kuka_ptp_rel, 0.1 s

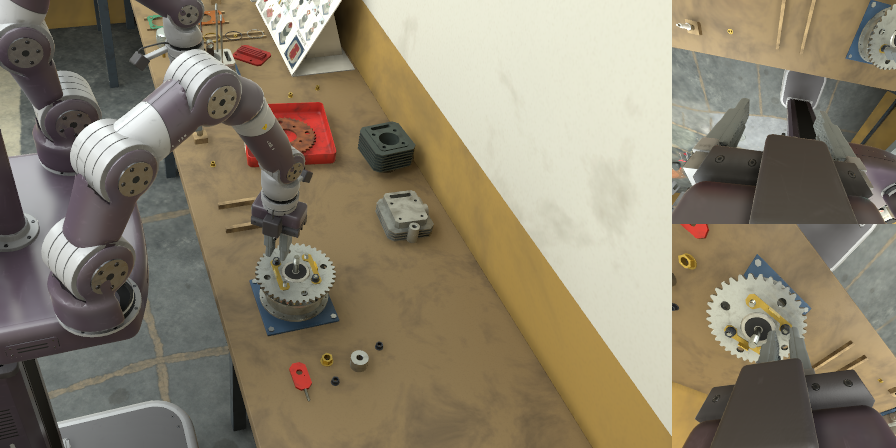R joints -26 24 33 94 0 29 153, 401 -24 131, 0 0 -100, -80 61 0, 18. L joints 8 -19 22 126 0 50 -8, 285 222 311, 1 1 -100, -1 -100 -1, 94. Torso joints 798. Base. Camera 88 -1007 1199, 29 66 -69, 94 -32 9

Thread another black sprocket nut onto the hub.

R: PTP_REL {A1 2.43, A2 -1.65, A3 -0.71, A4 0.68, A5 -0.02, A6 1.59, A7 -7.63}
R: GRIP(22.1)
L: PTP_REL {A1 0.01, A2 0.07, A3 0.00, A4 -0.07, A5 0.00, A6 0.01, A7 -0.01}
